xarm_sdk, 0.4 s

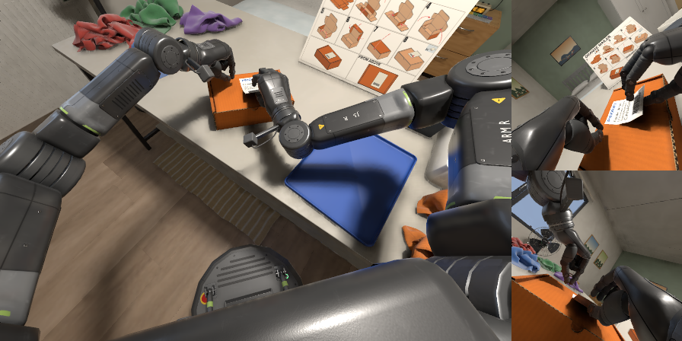R 587 -136 891, 81 10 -57, 57 6 82, 13, tips 15 33 125, 21 61 126, 4 61 126, -12 62 122, -27 63 109. L 665 -68 885, 25 -32 -92, -56 72 -40, 0, tips 13 -41 122, 18 -52 125, 6 -43 68, -10 -41 61, -21 -40 55. Base. Camera 144 -17 1247, 46 -14 -88, -22 -97 4
right.set_servo_cartesian([586.9, -136.2, 890.7, 125.0, -0.2, 96.6])
right.set_gripper_position(119)
right.move_thumb(14.8, 32.8, 124.9)
right.move_index(20.7, 61.1, 125.7)
right.move_middle(3.5, 61.5, 125.5)
right.move_ring(-12.1, 61.8, 121.8)
right.move_little(-27.3, 63.3, 109.4)
left.set_servo_cartesian([664.9, -67.7, 885.4, -156.2, -0.1, -142.3])
left.set_gripper_position(0)
left.move_thumb(13.4, -41.2, 122.5)
left.move_index(18.2, -51.9, 125.3)
left.move_middle(6.4, -43.5, 67.7)
left.move_ring(-9.8, -41.4, 60.8)
left.move_little(-21.4, -40.2, 54.9)
base.move(0.0, 0.0, 0.0)

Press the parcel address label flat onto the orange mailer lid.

right.set_servo_cartesian([586.9, -136.7, 890.6, 125.0, -0.2, 96.6])
right.set_gripper_position(118)
right.move_thumb(14.6, 32.9, 124.9)
right.move_index(20.6, 60.9, 125.7)
right.move_middle(3.6, 61.5, 125.5)
right.move_ring(-12.1, 62.0, 121.8)
right.move_little(-27.2, 64.1, 109.4)
left.set_servo_cartesian([668.3, -128.0, 892.5, -156.1, 0.1, -147.6])
left.move_thumb(14.4, -43.1, 122.0)
left.move_index(18.5, -48.6, 124.4)
left.move_middle(6.3, -43.4, 67.7)
left.move_ring(-9.8, -41.4, 60.9)
left.move_little(-20.7, -40.1, 54.8)
base.move(-0.1, 0.0, 0.0)
